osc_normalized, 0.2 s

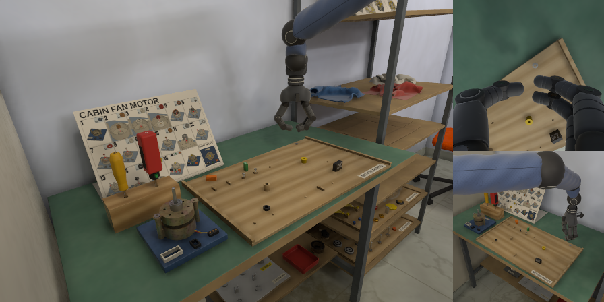R 912 -520 79, -1 1 -100, -61 -79 0, 14, tips 0 -19 158, 15 18 160, -15 18 160. Base. Camera 193 267 445, 78 -50 -39, -56 -82 -7

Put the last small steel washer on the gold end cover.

[0.027, -0.100, -0.100, 0.000, 0.002, 0.026, 0.81, 0.000, 0.000, 0.000, 0.000, 0.000, 0.000, 0.000, 0.000, 0.000, 0.000, 0.000, 0.000]
